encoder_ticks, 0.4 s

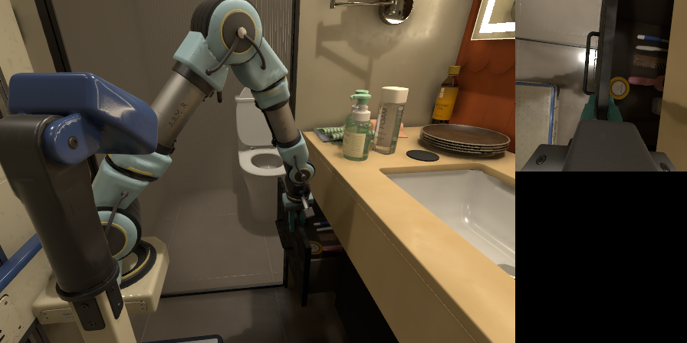R joints 73 33 8 121 24 17 -90, 398 -557 604, 25 -8 -96, 0 -100 9, 19. Torso joints 407. Camera -284 -369 1117, 90 -9 -42, -11 -99 -1
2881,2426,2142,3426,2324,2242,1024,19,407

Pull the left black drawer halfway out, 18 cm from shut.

2880,2376,2192,3550,2346,2129,1037,10,407
